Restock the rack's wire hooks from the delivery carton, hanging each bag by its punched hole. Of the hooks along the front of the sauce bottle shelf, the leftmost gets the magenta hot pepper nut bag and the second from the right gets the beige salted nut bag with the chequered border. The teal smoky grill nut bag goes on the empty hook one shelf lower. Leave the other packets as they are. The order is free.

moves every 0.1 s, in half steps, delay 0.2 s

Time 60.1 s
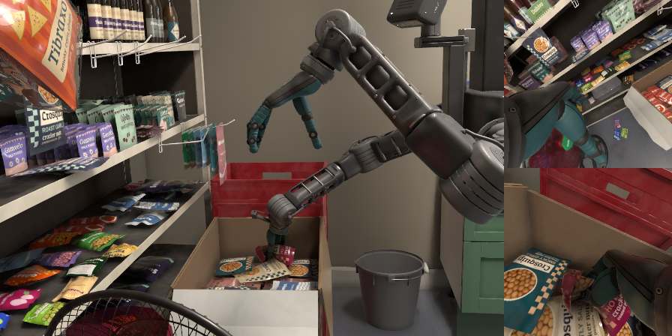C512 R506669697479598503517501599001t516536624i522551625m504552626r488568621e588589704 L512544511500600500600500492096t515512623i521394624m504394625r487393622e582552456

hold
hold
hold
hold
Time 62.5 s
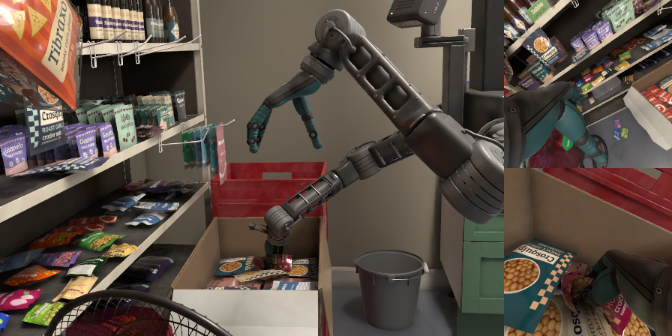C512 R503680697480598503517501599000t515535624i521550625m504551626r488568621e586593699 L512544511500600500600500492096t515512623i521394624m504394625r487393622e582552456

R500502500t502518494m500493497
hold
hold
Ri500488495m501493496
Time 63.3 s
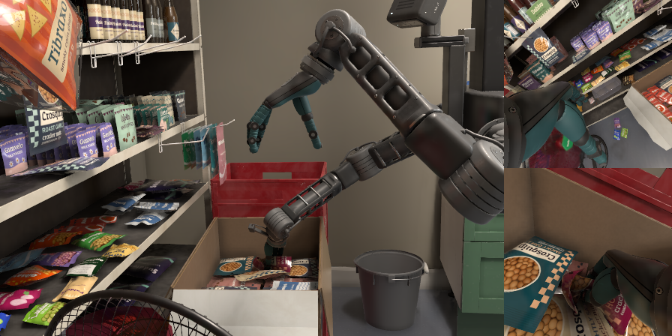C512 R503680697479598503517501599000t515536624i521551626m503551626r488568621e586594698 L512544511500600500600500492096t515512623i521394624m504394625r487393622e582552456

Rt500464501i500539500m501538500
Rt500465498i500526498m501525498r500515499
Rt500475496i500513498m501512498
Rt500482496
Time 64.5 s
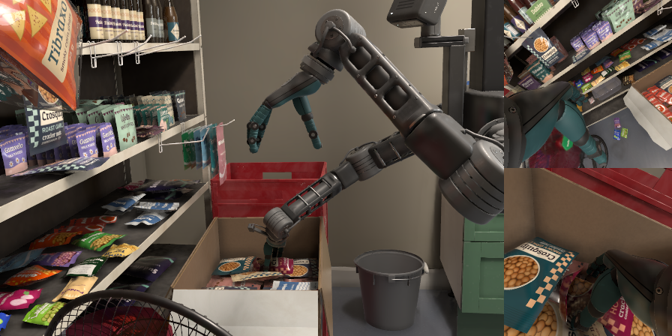C512 R503680697479598503517501599085t515494623i521594625m504594625r488595622e585593698 L512544511500600500600500492096t515512623i521394624m504394625r487393622e582552456

R499500498t500504501
hold
R499498498t500502501
hold
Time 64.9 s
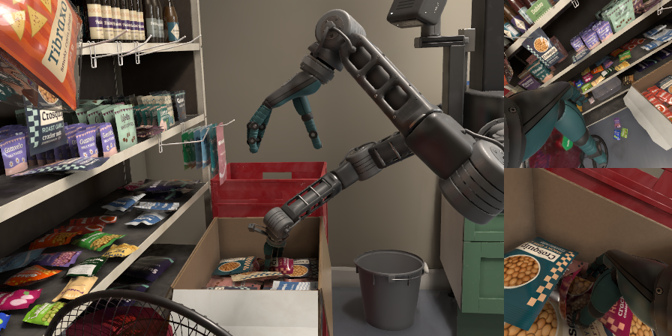C512 R503680696479598503517501599081t515498624i521594625m504594625r488595622e585593698 L512544511500600500600500492096t515512623i521394624m504394625r487393622e582552456

hold
R499500498
R501498497
R499488498
R499476498
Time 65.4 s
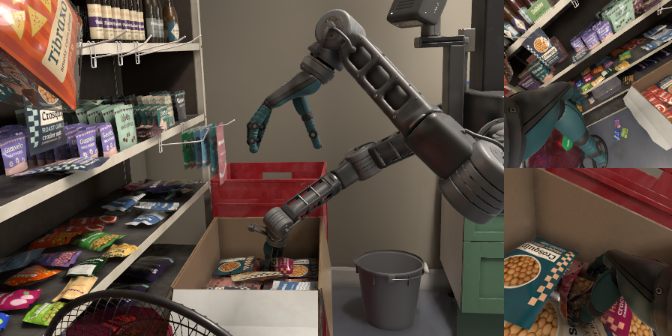C512 R503679696479598503517501599080t515499624i521594625m504594625r488595622e585593698 L512544511500600500600500492096t515512623i521394624m504394625r487393622e582552456

R496458498
R494444497501498497500
R489436497500490493500
R486436499499480487500
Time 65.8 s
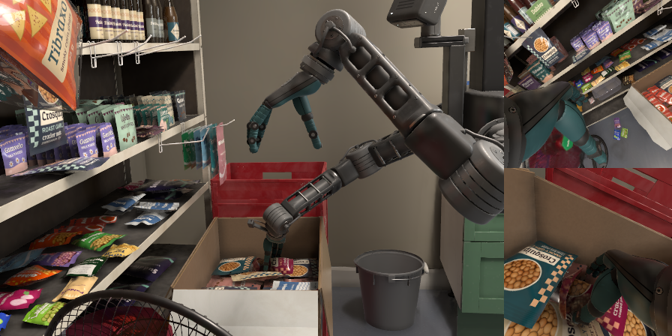C512 R502673695479598503517500599080t515499624i521594625m504594625r488595622e585590700 L512544511500600500600500492096t515512623i521394624m504394625r487393622e582552456

R483438498499474482500
R483440498501470481500
R484444500501468481500
R484450500501470481500
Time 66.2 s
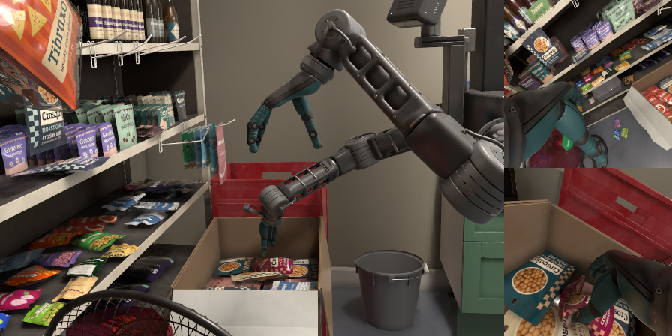C512 R500659695489599501502499600080t515499624i521594625m504594625r488595622e584583703 L512544511500600500600500492096t515512623i521394624m504394625r487393622e582552456

R488466500500480488500
R495484499500492496500
hold
hold
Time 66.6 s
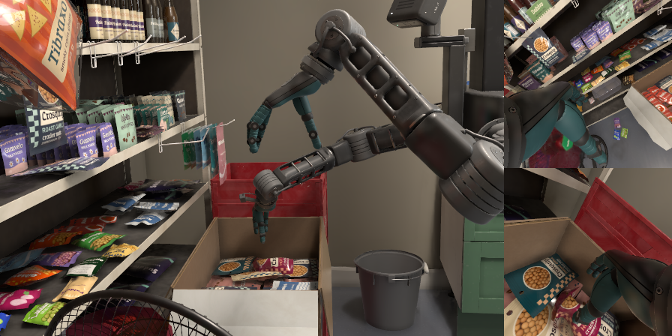C512 R497650695500600500483500599080t515499624i521594625m504594625r488595622e583579704 L512544511500600500600500492096t515512623i521394624m504394625r487393622e582552456

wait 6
Ri500501500
Rt500497500i500505500m500502500r500501500
Rt500493500i500508500m500506500r500504500
Rt500490499i500509499m500510500r500508500
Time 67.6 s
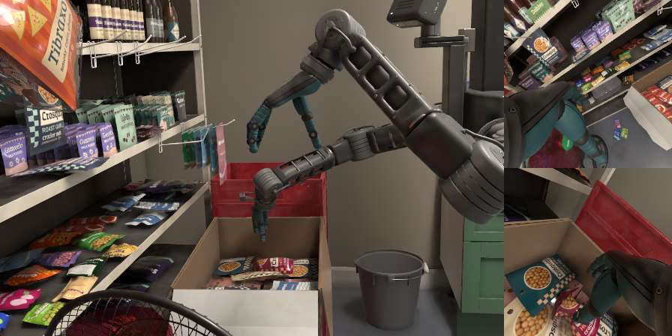C512 R497650695500600500483500599082t515498624i521595626m504595625r488595622e583579704 L512544511500600500600500492096t515512623i521394624m504394625r487393622e582552456

Rt500492499i500507499m500510500r500510500
hold
Rr500504500
hold
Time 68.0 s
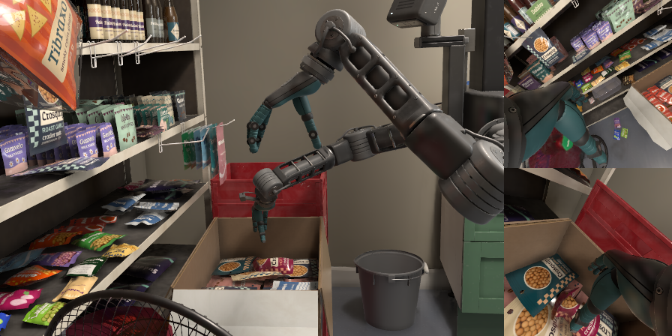C512 R497650695500600500483500599096t515488623i522605624m504606626r487605622e583579704 L512544511500600500600500492096t515512623i521394624m504394625r487393622e582552456

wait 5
R498500501500498500500t500502501i500499501m500499500r500499500
R495500503500492500500t500509502i500495501m500495500r500495500
R490500503500482500500
R487502505500474500500i500495500m500495500r500496500
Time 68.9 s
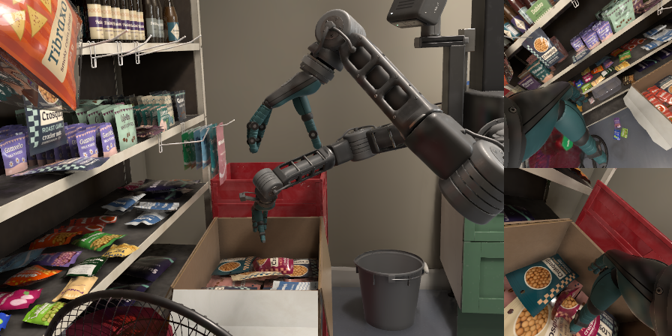C512 R497650695500600500481500598096t515490624i521602625m504605625r487605622e583579704 L512544511500600500600500492096t515512623i521394624m504394625r487393622e582552456

R483502507500470500500m500495500r500496500
R481502507500466500500
R481502507500464500500m500497500r500497500
R481504507500464500500t500499499
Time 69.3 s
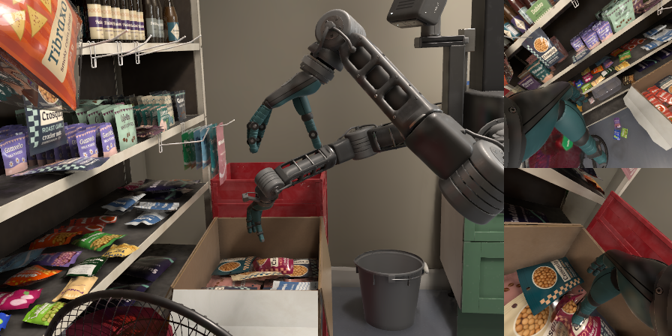C512 R493650696500600500460500592085t515497625i521597625m504598625r487599622e585578706 L512544511500600500600500492096t515512623i521394624m504394625r487393622e582552456

R481502507500464500500t500497499i500499500
R479502508498464501500t500502501i500497501m500498500
R480502509498464501500t500499500i499500500m499500500
R479504508500464500500t500501500i500501500
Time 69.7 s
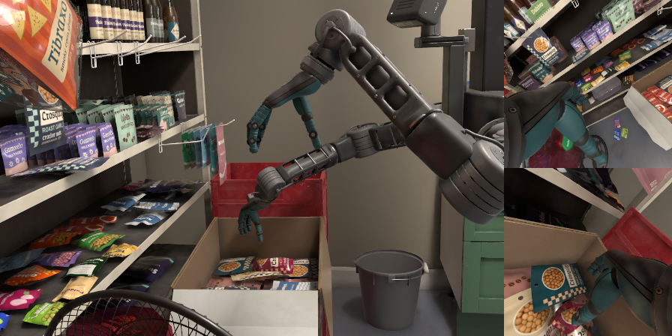C512 R489651698500600500437500577086t515496625i521596626m504597625r487598622e587577708 L512544511500600500600500492096t515512623i521394624m504394625r487393622e582552456

R478508506500464500500t500500499m500501500
R476512507498464501500
R475516510498464501500
R476518511500464500500
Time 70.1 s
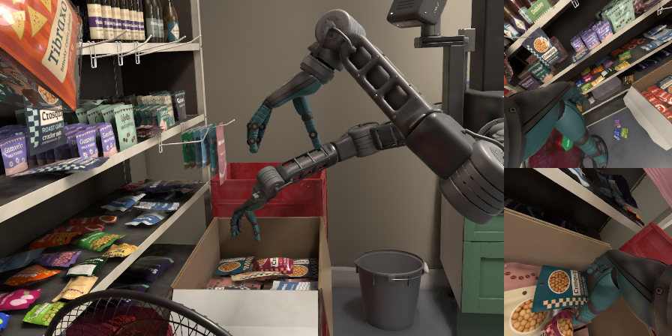C512 R484653699501600500418501557085t515497625i521597626m504597625r487598622e588577709 L512544511500600500600500492096t515512623i521394624m504394625r487393622e582552456

R477520509500466500500
R476518507499470503500
R479516508499474503500
R483514507500476500500
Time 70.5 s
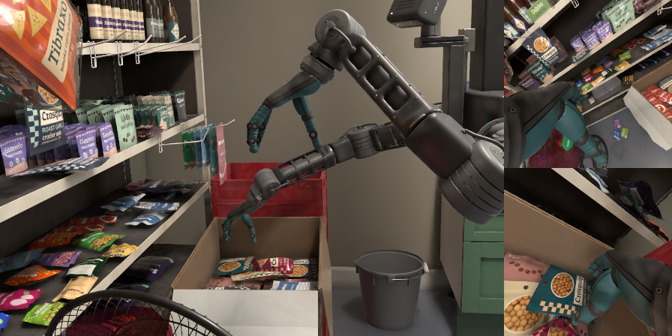C512 R479657701500600500406500535085t515497625i521597626m504597625r487598622e587578707 L512544511500600500600500492096t515512623i521394624m504394625r487393622e582552456

R486512504500480500500
R489508504500484500500
R490506503500488500500
R495504503501492502500
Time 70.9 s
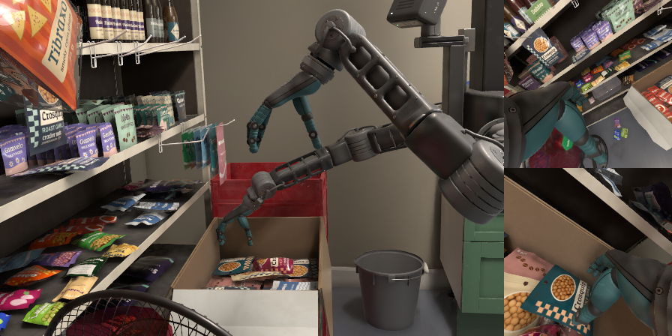C512 R476659702501600500402500520085t515497625i521597626m504597625r487598622e584580705 L512544511500600500600500492096t515512623i521394624m504394625r487393622e582552456

R498502501
hold
hold
hold
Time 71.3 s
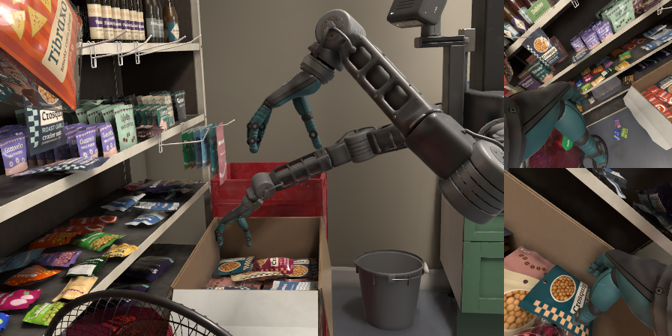C512 R475660703500600501401500517085t515497625i521597626m504597625r487598622e584580704 L512544511500600500600500492096t515512623i521394624m504394625r487393622e582552456

hold
hold
R498520501499500498500
R498540501
R500546500
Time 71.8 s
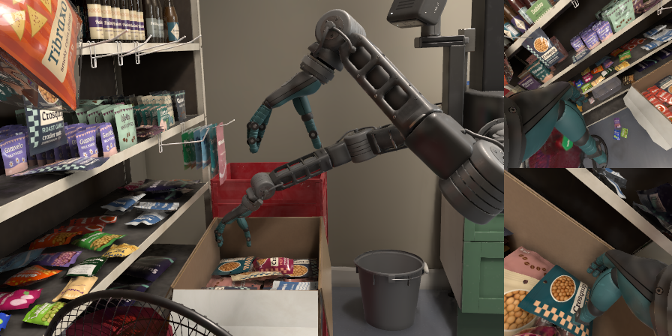C512 R475660703500600500401500517085t515497625i521597626m504597626r487598622e584581703 L512544511500600500600500492096t515512623i521394624m504394625r487393622e582552456

R497540499
R498534501
R498526501m500501499
R498514501
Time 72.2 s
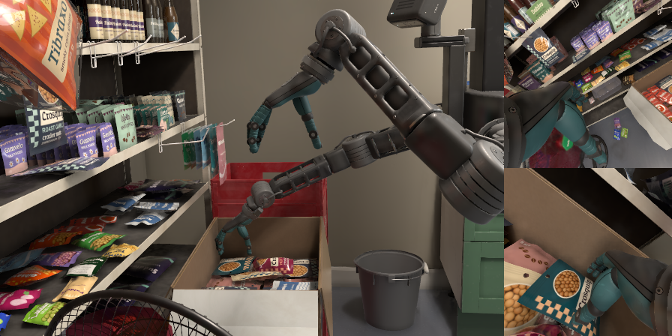C512 R475669703500600500401500517084t515497625i521597626m504596626r487598622e582585699 L512544511500600500600500492096t515512623i521394624m504394625r487393622e582552456

hold
R497500499499500498500m500502500
Rm500502500
hold
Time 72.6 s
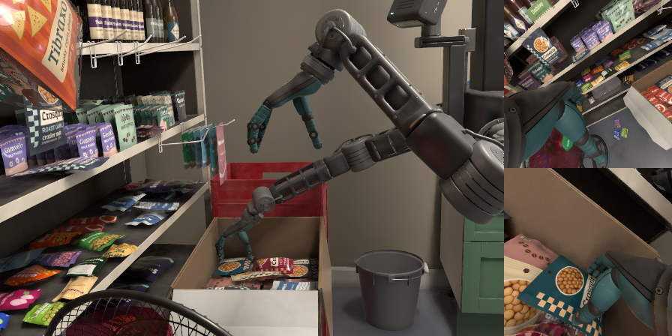C512 R475672703500600500401500517084t515497625i521597626m504596625r487598622e581586698 L512544511500600500600500492096t515512623i521394624m504394625r487393622e582552456

Rm500502500
hold
Rm500502500
R498500501
R497504499
R497508499m500502499
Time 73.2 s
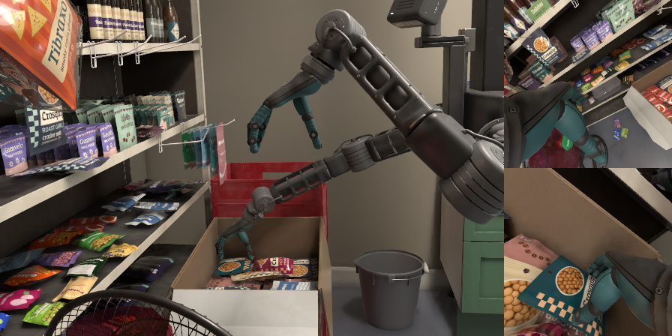C512 R475672703500600500401500517085t515497625i521597626m504597626r487598622e581586698 L512544511500600500600500492096t515512623i521394624m504394625r487393622e582552456

R497510499
R497510499
R497510499
R496510498
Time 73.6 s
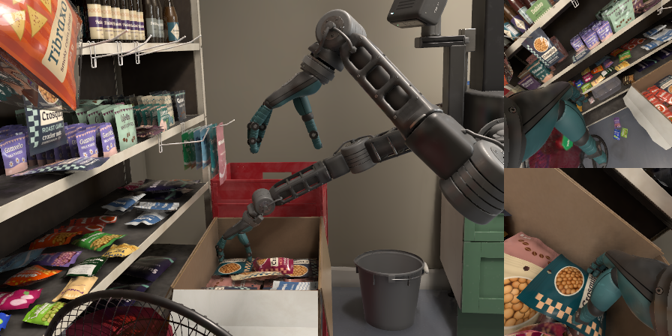C512 R475674703500600500401500517085t515497625i521597626m504597625r487598622e581588697 L512544511500600500600500492096t515512623i521394624m504394625r487393622e582552456

R496510498
R496510498
R497510499
R497510499m500502500
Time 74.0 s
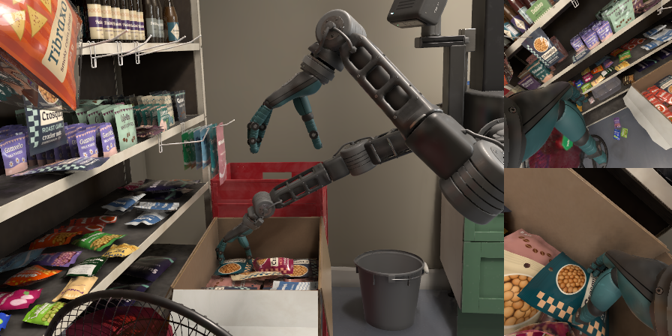C512 R475677703500600500401500517085t515497625i521597626m504597625r487598622e580589695 L512544511500600500600500492096t515512623i521394624m504394625r487393622e582552456

R496510498499500498500
R497498499500500500500
hold
R497496499i499500500
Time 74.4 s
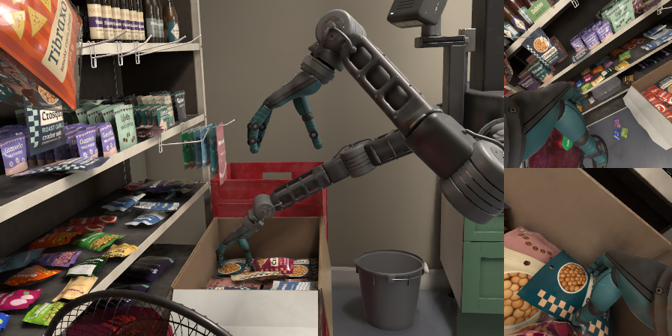C512 R475678703499600500402499517085t515497625i521597626m504597625r487598622e580590695 L512544511500600500600500492096t515512623i521394624m504394625r487393622e582552456

Rt500499500
hold
hold
Ri501500500
Rt501500500
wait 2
R498500497499500498500
R502502496
R502506496
R501510497m501501500
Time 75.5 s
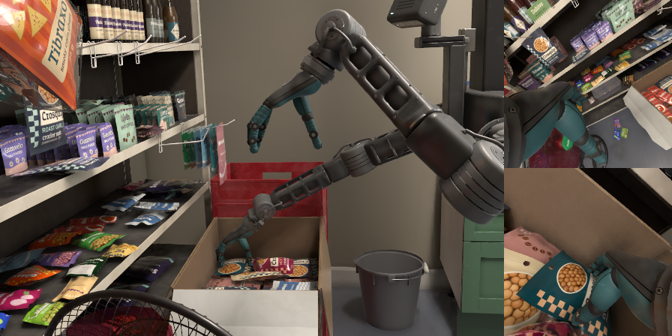C512 R475678703500600500402500518086t515497625i521597626m504597625r487598622e580590695 L512544511500600500600500492096t515512623i521394624m504394625r487393622e582552456

R501508497t500500499
Rm501500500
Ri499500500
Rm500499500
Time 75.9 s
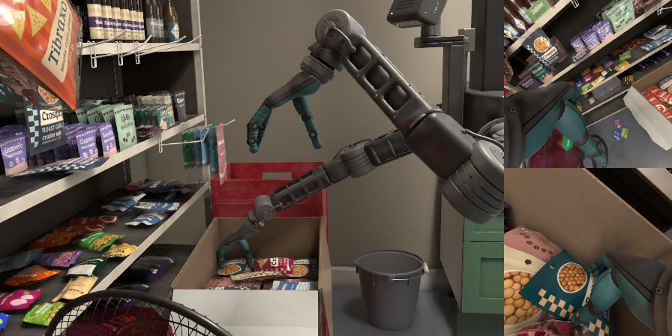C512 R475679703500600500402500517086t515497624i521597625m504598625r487598622e580590694 L512544511500600500600500492096t515512623i521394624m504394625r487393622e582552456

R502502499i499499500
Rt500500501i500499500
Rm500499500
hold
R503504501m499499500
R503508501
